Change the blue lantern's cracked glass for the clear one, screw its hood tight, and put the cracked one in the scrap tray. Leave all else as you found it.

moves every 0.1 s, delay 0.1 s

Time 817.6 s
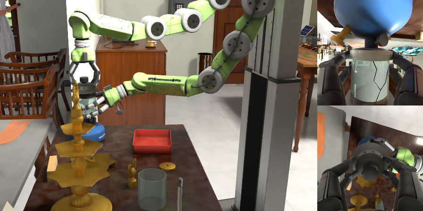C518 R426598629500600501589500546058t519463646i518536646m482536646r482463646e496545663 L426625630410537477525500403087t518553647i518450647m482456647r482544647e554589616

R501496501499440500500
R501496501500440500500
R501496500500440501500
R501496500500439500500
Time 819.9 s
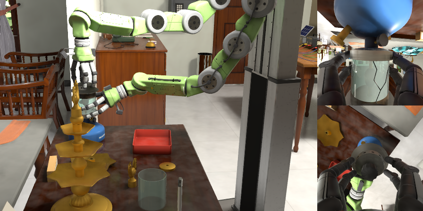C518 R426597629500600500441500581071t519456647i518543647m482543647r482457647e496539663 L426625630410537477525500403087t518553647i518451647m482456647r482544647e554589616

R502499500500524500500
R502499500500546500500
R502498500500558500500
R502496500500560500500
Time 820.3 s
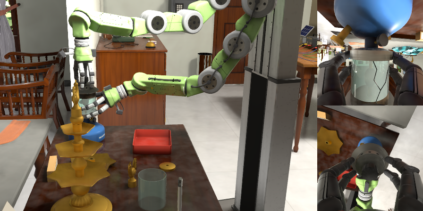C518 R426597629500600500480500598071t519456647i518543647m482543647r482456647e496541663 L426625630410537477525500403087t518553647i518451647m482456647r482544647e554589616

R502497500500560500500
R502498500500560500500
R503499500500560500500
R502498500501560501500
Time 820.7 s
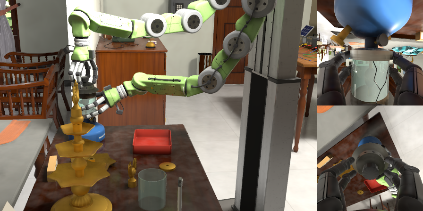C518 R426597629500600500561500580071t519456647i518543647m482543647r482456647e495544663 L426625630410537477525500403087t518553647i518451647m482456647r482544647e554589616

R502499500501560500500
R502499500500560500500
R502499501500560500500
R502499501500560501500
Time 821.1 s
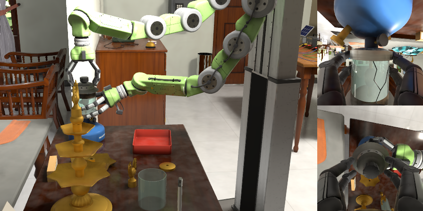C518 R426597629500600500600500507071t519456647i518543647m482543647r482456647e495546663 L426625630410537477525500403087t518553647i518451647m482456647r482544647e554589616

R502498500500560501500
R503499500500560500500
R502499500500560500500
R502499501500561500500
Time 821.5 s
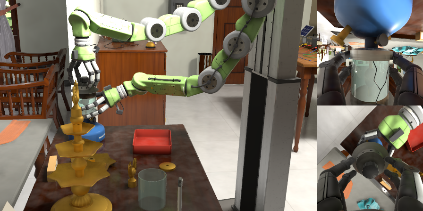C518 R426597629500600500578500437071t519456647i518543647m482543647r482456647e495547663 L426625630410537477525500403087t518553647i518451647m482456647r482544647e554589616

R502498501500561500500
R502498501500560500500
R502499500500560500500
R502499500500560501500
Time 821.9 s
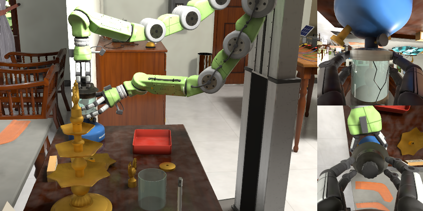C518 R426597629500600500503500400071t519456647i518543647m482543647r482456647e495548663 L426625630410537477525500403087t518553647i518451647m482456647r482544647e554589616

R503500500500560501500
R503502500500560500500
R502502500500560500500
R502502501500556500500t499503500i500497500m500497500r500503500
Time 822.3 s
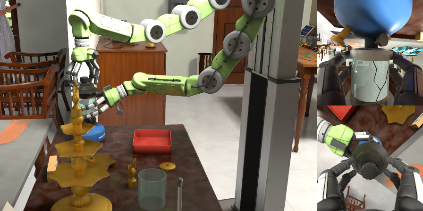C518 R426598629500600500420500440071t519456647i518543647m482543647r482456647e495548662 L426625630410537477525500403087t518553647i518451647m482456647r482544647e554589616

R502501501500537501500t499509500i500492500m500492500r500508500
Rt500512500i500488500m500488500r500512500
Rt500501500i500499500m500499500r500501500
Rt500511498i500486497m500485497r500515497
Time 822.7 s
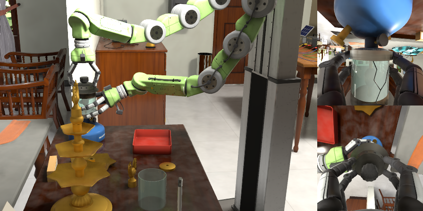C518 R426598629500600501402500479062t518460647i518538647m482538647r482460647e495549663 L426625630410537477525500403087t518553647i518451647m482456647r482544647e554589616

R501499500500500500500t500522495i500469492m500469492r500531492
R502499500500496500500t500531492i500459486m500459486r500542486
R502498500500476500500
R502498500500454500500t500529492i500462487
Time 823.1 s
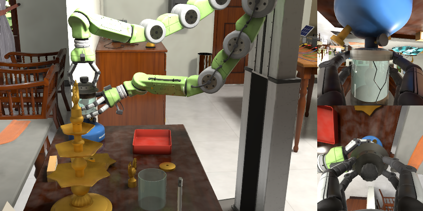C518 R426598629500600500403500478059t519461646i518536646m482536646r482462646e495549663 L426625630410537477525500403087t518553647i518451647m482456647r482544647e554589616

R502498500500443500500
R502497500499440500500
R502497500500440500500
R502496500500440500500
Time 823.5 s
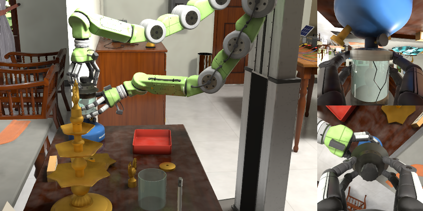C518 R426598629500600500442500418058t519462646i518536646m482536646r482463646e495549663 L426625630410537477525500403087t518553647i518451647m482456647r482544647e554589616

R502496500500440500500
R501496501500439500500
R501496501500440500500
R501495501500440500500
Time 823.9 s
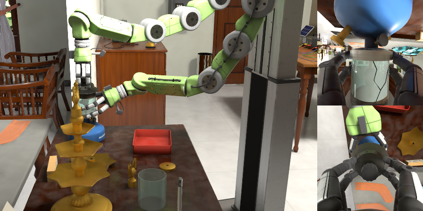C518 R426598629500600500523500403058t519462646i518536646m482536646r482463646e495548663 L426625630410537477525500403087t518553647i518451647m482456647r482544647e554589616

R501496501500440500500
R501496501500439501500
R501496501500440500500
R501496500500440500500e499494499
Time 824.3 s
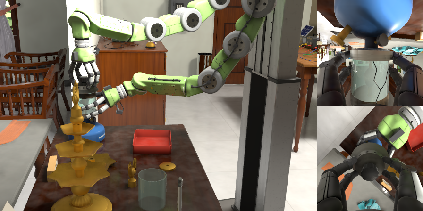C518 R426598629500600500589500454058t519462646i518536646m482536646r482463646e495547663 L426625630410537477525500403087t518553647i518451647m482456647r482544647e554589616

R501495500500440500500e498495499
R501496500500440500500t499528492i501461486m501460486r501539487
R501496500500440500500
R501496500500439501500
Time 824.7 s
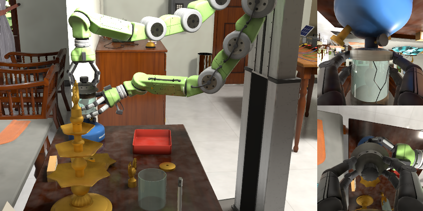C518 R426598629500600500589500546058t519463646i518536646m482537646r482463646e495545663 L426625629410537477525500403087t518553647i518451647m482456647r482544647e554589616

R501496500500440501500 L502499501
R501496500500439500500
R501496500500440500500
R500496500500440500500 Li501528496m501520498
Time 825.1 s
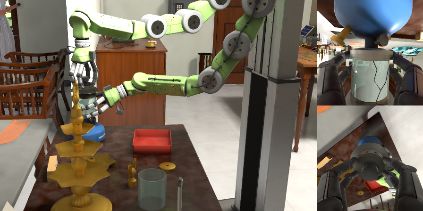C518 R427598629500600500533500594058t519463646i518536646m482537646r482463646e496543663 L426625630410537477525500403087t518553647i518451647m482456647r482545647e554589616

R501496500500440501500
R501495499500443501500
R501496499500464500500
R501496499500485500500
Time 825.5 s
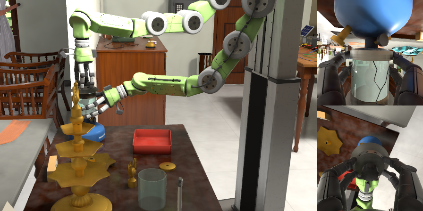C518 R426598629500600500452500588058t519463646i518536646m482536646r482463646e496540663 L426625630410537477525500403087t518553647i518451647m482456647r482545647e554589616

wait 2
Rt499521495i501470491m501469491r501530492
Rt500507499i500489499m500489499r500511499
Rt500499500i500501500m500501500r500499500
Rt500499500i500501500m500501500r500499500
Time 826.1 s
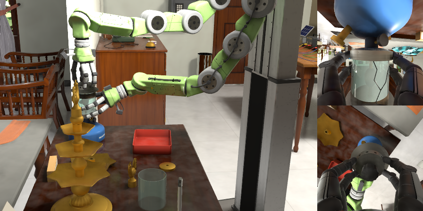C518 R426598629500600500441500581060t519462646i518537647m482537647r482462647e496539663 L426625630410537477525500403087t518554647i518451647m482456647r482545647e554589616

Rt500498500i500501500m500501500r500499500
Rt500498500i500502500m500501500r500498500
Rt500496500i500505500m500505500r500496500
R502499501r500495500
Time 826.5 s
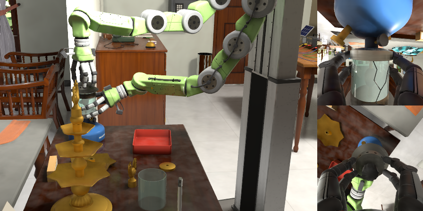C518 R426597629500600500441500581064t519459646i518539647m482540647r482460647e496539663 L426625630410537477525500403087t518554647i518451647m482456647r482545647e554589616

Rr500497500
Rm500501500
R502499500500504500500
R502499500500524500500
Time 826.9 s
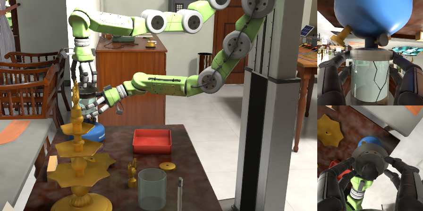C518 R426597629500600500441500581070t519457646i518543647m482544647r482456647e496539663 L426625630410537477525500403087t518554647i518451647m482456647r482545647e554589616

R502499500500546501500
R502498500500558501500
R502497500500560500500
R502496501500560500500
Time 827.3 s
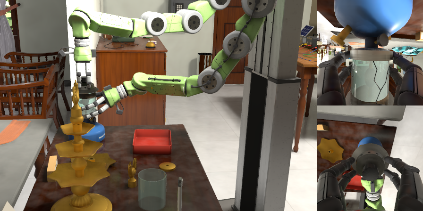C518 R426597629500600500501500600070t519457646i518543647m482544647r482456647e495542663 L426625630410537477525500403087t518554647i518451647m482456647r482545647e554589616

R502498501500560500500
R502499500500560500500
R502499500500560500500
R502499501500560501500
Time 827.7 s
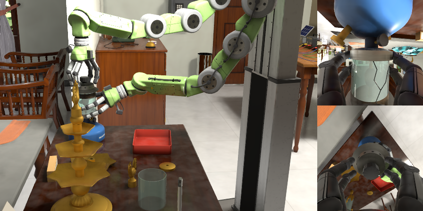C518 R426597629500600500576500565070t519457646i518543647m482544647r482456647e495544663 L426625630410537477525500403087t518554647i518451647m482456647r482545647e554589616

R502499501500560501500
R503498500500560500500
R502498500500560500500
R502498500500561500500
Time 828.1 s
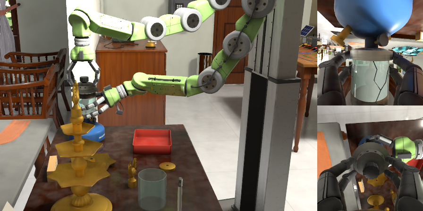C518 R426597629500600500600500496070t519457646i518543647m482544647r482456647e495546663 L426625630410537477525500403087t518554647i518451647m482456647r482545647e554589616

R502499501500560500500
R502499501500560500500
R502499501500560500500
R503499501500561500500
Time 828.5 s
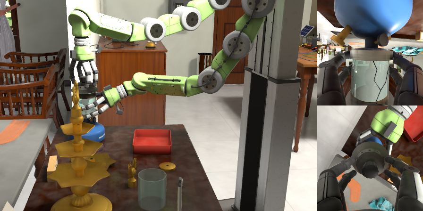C518 R426597629500600500554500416070t519457646i518543647m482544647r482456647e495547663 L426625630410537477525500403087t518554647i518451647m482456647r482545647e554589616

R503499501500560500500
R502498500500560501500
R502499500500560500500
R502500500500560500500
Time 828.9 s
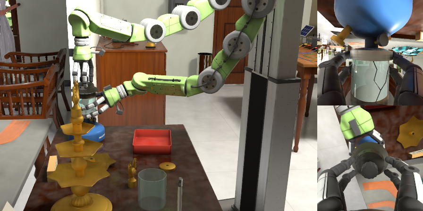C518 R426597629500600500482500402070t519457646i518543647m482544647r482456647e495548663 L426625630410537477525500403087t518554647i518451647m482456647r482545647e554589616

R502502501500560500500
R502502501500560501500
R502502501500556501500t500503500i500497500m500497500r500503500
R502501501500536500500t500509500i500492500m500492500r500508500
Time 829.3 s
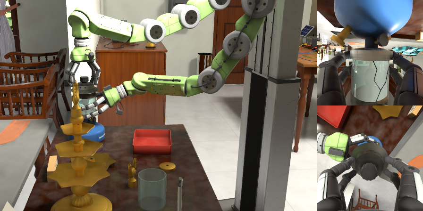C518 R426598629500600500409500458070t519457646i518543647m482544647r482456647e495549662 L426625630410537477525500403087t518554647i518451647m482456647r482545647e554589616

R502499500500515500500t500512500i500488500m500488500r500512500
Rt500504500i500494499m500494499r500506499
Rt500515498i500480496m500480496r500522496
Rt500526493i500465489m500465489r500537489
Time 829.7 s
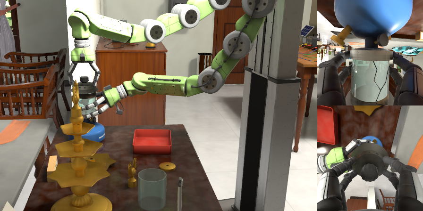C518 R426598629500600501402500480061t519461647i518537647m482538647r482460647e495549662 L426625630410537477525500403087t518554647i518451647m482456647r482545647e554589616

R502499500500495501500t500530491i500461486m500460486r500542486
R502498500499476501500
R501498500499454500500m500462487
R501497500500442500500t499528492
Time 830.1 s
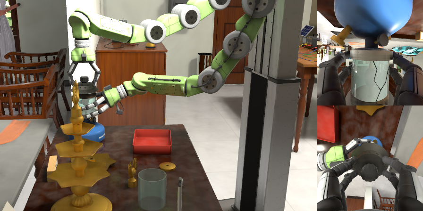C518 R426598629500600500408500460057t520463646i518536646m482536646r482462646e495549663 L426625630410537477525500403087t518554647i518451647m482456647r482545647e554589616

R501497500500438501500
R501497500500438501500
R501496500500439500500
R500496500500439500500
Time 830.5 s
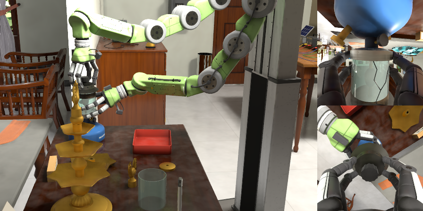C518 R426598629500600500460500408057t519463646i518536646m482536646r482462646e495549663 L426625630410537477525500403087t518554647i518451647m482456647r482545647e554589616

R500495500500439500500
R501495500500439501500
R501496500500438501500
R501496500500438500500
